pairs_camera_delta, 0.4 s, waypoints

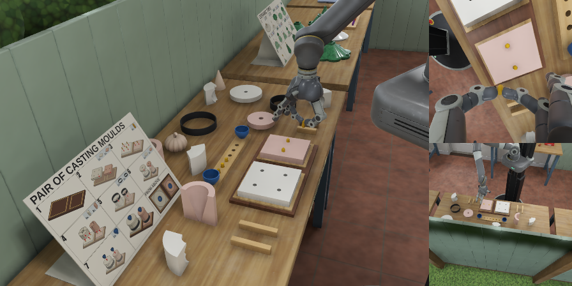R 305 -68 1322, 7 84 54, -66 -37 65, 7, tips 0 -17 157, 30 100 175, 0 13 159, -30 98 175. Base. Camera 1619, -7 -84 -54

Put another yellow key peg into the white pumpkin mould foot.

position x=-48 y=+62 z=-82 rotation rx=-2.2 ry=-28.6 rz=-19.0 grip=-7 thumb thumb_x=+0 thumb_y=+3 thumb_z=-2 index index_x=+0 index_y=+0 index_z=+0 middle middle_x=+0 middle_y=-7 middle_z=-3 ring ring_x=+0 ring_y=+0 ring_z=+0 | base forward=+0 left=+0 turn_left=+0.0
